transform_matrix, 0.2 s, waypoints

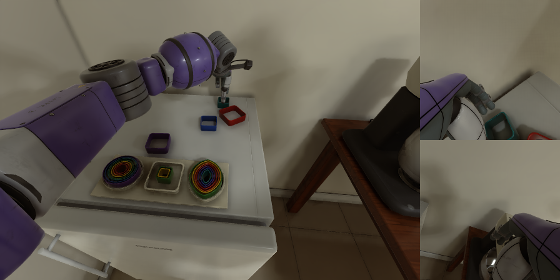R 468 -201 426, 0 0 -100, 100 0 0, 96, tips 15 -12 123, 21 106 124, 4 106 125, -13 107 122. L 747 250 48, 0 0 -100, -95 -32 0, 54, tips 15 -13 124, 24 -81 125, 6 -81 125, -10 -40 66. Base. Head 26 45. Camera 177 36 402, 64 31 -70, 44 -90 0
right matrix: 0.000 1.000 0.001 0.468 1.000 0.000 0.001 -0.201 0.001 0.001 -1.000 0.426; gripper: 0.096; thumb: 0.015 -0.012 0.123; index: 0.021 0.106 0.124; middle: 0.004 0.106 0.125; ring: -0.013 0.107 0.122
left matrix: 0.315 -0.949 -0.003 0.747 -0.949 -0.315 0.004 0.250 -0.004 0.001 -1.000 0.048; gripper: 0.054; thumb: 0.015 -0.013 0.124; index: 0.024 -0.081 0.125; middle: 0.006 -0.081 0.125; ring: -0.010 -0.040 0.066
base: 0.000 0.000 0.000
head: 0.451 0.781

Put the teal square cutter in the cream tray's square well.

left matrix: 0.314 -0.950 -0.001 0.747 -0.949 -0.314 0.005 0.250 -0.006 0.000 -1.000 0.042; gripper: 0.047; thumb: 0.015 -0.017 0.124; index: 0.024 -0.077 0.125; middle: 0.006 -0.077 0.125; ring: -0.010 -0.040 0.065
head: 0.453 0.781
